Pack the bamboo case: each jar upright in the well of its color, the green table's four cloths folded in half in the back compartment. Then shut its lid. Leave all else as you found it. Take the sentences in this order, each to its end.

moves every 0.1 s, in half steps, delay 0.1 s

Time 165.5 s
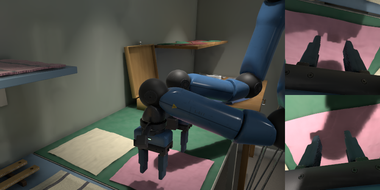C516 R530598418500600501587500450047e601551452 L509598383500600500414500550047e585555364

R498526501 L499528503
R500524500 L499524503
R500520500 L500520500
R500514500 L502516499
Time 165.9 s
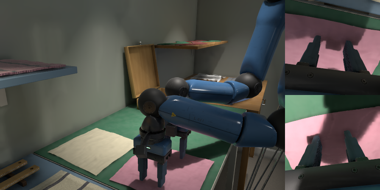C516 R529605419500600500587500450047e602551453 L509604383500600500414500550047e586555364

R500510500 L500510500
hold
hold
hold
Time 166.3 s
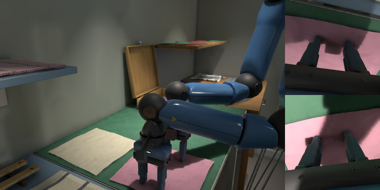C516 R530607419500600500587500450047e602551453 L509607383500600500414500550047e586555364

hold
R500500500 L500500500
R500502500 L500502500
R500506500
R500506500 L500502500
R500508500500500500497
